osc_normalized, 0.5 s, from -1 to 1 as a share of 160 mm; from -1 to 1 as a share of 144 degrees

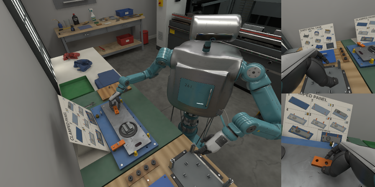R 333 -511 37, 35 32 -88, 66 -75 -1, 12, tips 13 27 124, 20 65 126, 6 43 68. L 441 113 172, -10 -49 -87, -98 19 1, 37, tips 15 -11 124, 15 -82 126, 6 -44 74. Base. Camera 868 83 828, -64 -42 -65, -50 86 -7

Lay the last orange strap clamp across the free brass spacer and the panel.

[0.106, -0.217, 0.218, -0.001, 0.001, -0.163, 1.00, 0.009, -0.009, 0.005, 0.000, 0.002, 0.001, 0.000, 0.007, -0.024, 0.000, 0.000, 0.000, 0.000, 0.000, 0.000, 0.22, 0.000, 0.000, 0.000, 0.000, 0.000, 0.000, 0.000, 0.000, 0.000, 0.000, 0.000, 0.000]
